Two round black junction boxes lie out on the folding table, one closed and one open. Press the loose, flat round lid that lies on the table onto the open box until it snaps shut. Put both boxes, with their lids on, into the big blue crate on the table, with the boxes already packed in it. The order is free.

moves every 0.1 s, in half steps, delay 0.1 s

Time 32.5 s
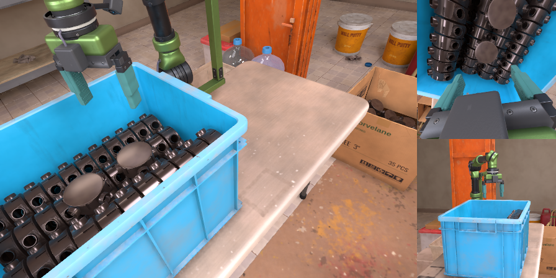C544 R450560345500600500403500523094e463517421

hold
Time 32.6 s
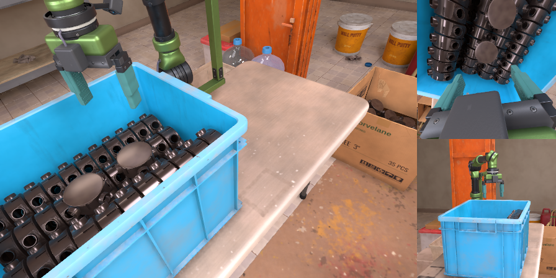C544 R450560345500600500403500523094e463517421

done
